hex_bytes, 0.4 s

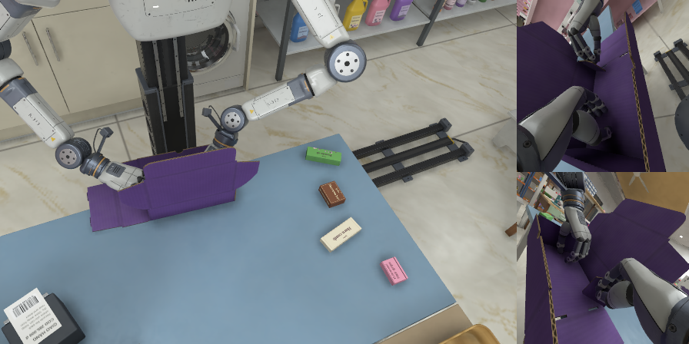R -212 985 598, 51 84 -18, 79 -54 -29, 0, tips 15 41 124, 21 51 126, 4 49 125, -12 51 122, -28 53 110. L -60 1018 668, 7 99 -14, 72 4 70, 26, tips 14 -26 124, 21 -67 126, 4 -67 126, -12 -68 121, -28 -70 109. Base. Camera 1856, 7 81 57, 100 -9 0

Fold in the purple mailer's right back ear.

8419398C38DD679AABFFF800800800800800800800800800800800800800800800800800800800800800BC98157F37FD800800800800800800800800800800800800800800800
